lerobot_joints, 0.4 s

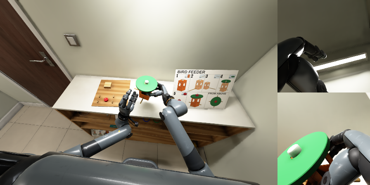R joints -5 13 -29 114 10 -30 76, 553 -19 192, 31 87 -37, 94 -33 1, 65, tips 17 5 124, 27 87 125, 6 87 124, -16 83 121. L joints 1 29 -53 96 25 86 -28, 437 70 274, 77 -37 51, 50 -14 -86, 89, tips 16 5 123, 28 -98 126, 6 -104 125, -13 -40 67. Torso joints 783. Head 7 52. Camera 126 8 692, 62 8 -78, 12 -99 0
{"right_j1.pos": -5.3, "right_j2.pos": 13.4, "right_j3.pos": -29.0, "right_j4.pos": 114.3, "right_j5.pos": 9.8, "right_j6.pos": -30.1, "right_j7.pos": 75.7, "right_grip.pos": 68, "right_thumb_x.pos": 16.8, "right_thumb_y.pos": 5.2, "right_thumb_z.pos": 124.2, "right_index_x.pos": 27.2, "right_index_y.pos": 86.9, "right_index_z.pos": 124.8, "right_middle_x.pos": 5.6, "right_middle_y.pos": 87.4, "right_middle_z.pos": 124.3, "right_ring_x.pos": -15.8, "right_ring_y.pos": 83.0, "right_ring_z.pos": 120.7, "left_j1.pos": 0.8, "left_j2.pos": 29.3, "left_j3.pos": -53.0, "left_j4.pos": 95.5, "left_j5.pos": 25.2, "left_j6.pos": 85.8, "left_j7.pos": -27.9, "left_grip.pos": 93, "left_thumb_x.pos": 16.5, "left_thumb_y.pos": 4.7, "left_thumb_z.pos": 123.1, "left_index_x.pos": 28.2, "left_index_y.pos": -97.6, "left_index_z.pos": 126.1, "left_middle_x.pos": 5.6, "left_middle_y.pos": -104.0, "left_middle_z.pos": 124.7, "left_ring_x.pos": -13.1, "left_ring_y.pos": -40.2, "left_ring_z.pos": 66.8, "t1.pos": 783.2, "pan.pos": 7.0, "tilt.pos": 51.6}

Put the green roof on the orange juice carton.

{"right_j1.pos": -7.2, "right_j2.pos": 11.8, "right_j3.pos": -28.8, "right_j4.pos": 112.5, "right_j5.pos": 7.6, "right_j6.pos": -27.9, "right_j7.pos": 75.1, "right_grip.pos": 53, "right_thumb_x.pos": 18.2, "right_thumb_y.pos": 24.0, "right_thumb_z.pos": 123.8, "right_index_x.pos": 26.3, "right_index_y.pos": 76.3, "right_index_z.pos": 124.1, "right_middle_x.pos": 5.6, "right_middle_y.pos": 79.7, "right_middle_z.pos": 123.6, "right_ring_x.pos": -16.0, "right_ring_y.pos": 82.7, "right_ring_z.pos": 120.8, "left_j1.pos": -3.0, "left_j2.pos": 43.8, "left_j3.pos": -46.8, "left_j4.pos": 116.2, "left_j5.pos": 34.2, "left_j6.pos": 63.8, "left_j7.pos": -21.9, "left_grip.pos": 62, "left_thumb_x.pos": 16.5, "left_thumb_y.pos": -9.6, "left_thumb_z.pos": 123.8, "left_index_x.pos": 27.5, "left_index_y.pos": -85.6, "left_index_z.pos": 125.1, "left_middle_x.pos": 5.6, "left_middle_y.pos": -83.4, "left_middle_z.pos": 124.7, "left_ring_x.pos": -13.1, "left_ring_y.pos": -40.2, "left_ring_z.pos": 66.8, "t1.pos": 783.6, "pan.pos": 7.0, "tilt.pos": 51.6}
